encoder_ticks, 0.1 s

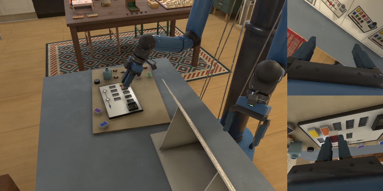R joints -8 9 102 -11 -83 20, 588 -186 887, 48 -12 -87, 23 97 -1, 20. L joints 21 -9 130 0 -91 167, 435 353 929, 47 18 -87, 17 -98 -11, 94. Torso joints 690. Base. Camera 981 619 1505, -41 -67 -62, -85 53 -1
1957,2155,3203,1924,1099,2276,20,2288,1943,3531,2049,1011,3952,94,690,0,0,2048

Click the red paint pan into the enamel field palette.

1949,2159,3166,1927,1133,2282,0,2288,1942,3533,2049,1011,3952,94,690,0,0,2048
